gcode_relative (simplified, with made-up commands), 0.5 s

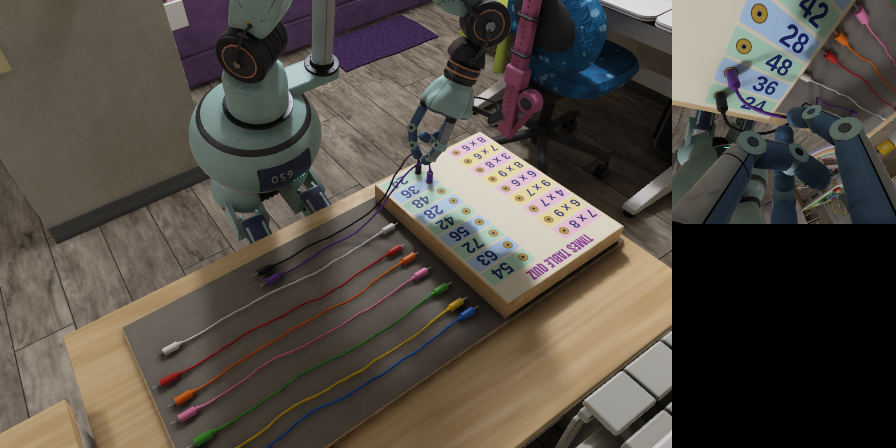R 362 146 144, 0 -44 -90, 7 -90 44, 19, tips 0 28 101, 11 6 147, -10 6 147. Base. Camera 948 -386 780, -61 34 -72, 54 84 -7

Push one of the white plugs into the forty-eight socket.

G91 G1 X14.9 Y-65.6 Z-5.9 A30.6 B0.5 C-1.6 S18.6
M100 (thumb) 0.0 0.1 1.0
